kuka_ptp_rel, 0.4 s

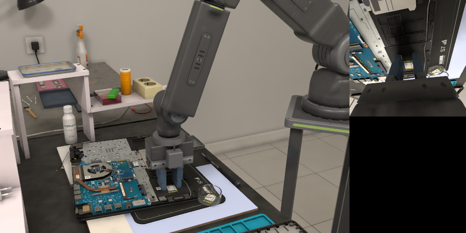R joints -41 47 114 0 19 -89, 323 216 31, 0 0 -100, -77 -64 0, 24. Camera 42 901 477, 34 -87 -36, -93 -36 0

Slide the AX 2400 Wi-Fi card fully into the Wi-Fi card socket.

PTP_REL {A1 -0.01, A2 -0.69, A3 0.26, A4 -0.03, A5 0.43, A6 0.03}
GRIP(17.7)
